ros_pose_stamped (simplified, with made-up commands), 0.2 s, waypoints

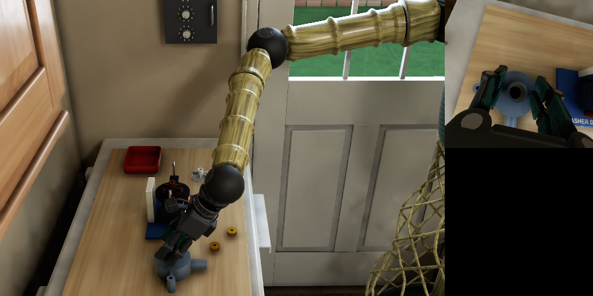R 943 -13 933, 51 -24 -83, -45 -89 -1, 52. Base. Camera 1138 869 1738, -30 -81 -51, -94 35 0
pose: {position: {x: 0.9433, y: -0.0127, z: 0.9329}, orientation: {x: 0.930, y: -0.221, z: 0.287, w: 0.063}}
gripper: {position: 0.0519}
base: {forward: 0.0000, left: 0.0000, turn_left: 0.000}

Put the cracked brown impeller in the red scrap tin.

pose: {position: {x: 0.9427, y: -0.0128, z: 0.9473}, orientation: {x: 0.931, y: -0.220, z: 0.284, w: 0.064}}
gripper: {position: 0.0525}
base: {forward: -0.0002, left: 0.0000, turn_left: 0.000}
